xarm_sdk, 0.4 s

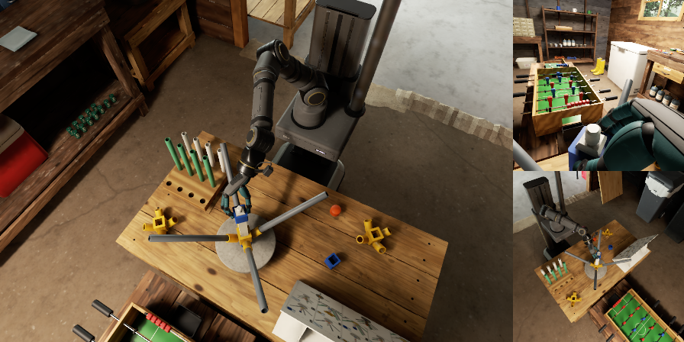R 643 27 1047, 43 46 -78, 72 -69 0, 34, tips 15 16 105, 18 63 106, 3 63 106. Base. Camera 927 273 1918, -42 -27 -87, -49 87 -3
arm.set_servo_cartesian([642.5, 27.2, 1047.4, -179.8, -39.2, 46.1])
arm.set_gripper_position(357)
arm.move_thumb(14.6, 16.2, 105.4)
arm.move_index(17.6, 62.7, 105.7)
arm.move_middle(2.8, 62.6, 106.2)
base.move(0.0, 0.0, 0.0)

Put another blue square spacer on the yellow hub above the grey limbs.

arm.set_servo_cartesian([642.6, 27.7, 958.7, -179.7, -39.1, 46.1])
arm.set_gripper_position(199)
arm.move_thumb(14.6, 24.4, 104.0)
arm.move_index(17.4, 58.6, 105.4)
arm.move_middle(3.1, 58.1, 105.2)
base.move(0.0, 0.2, 0.0)
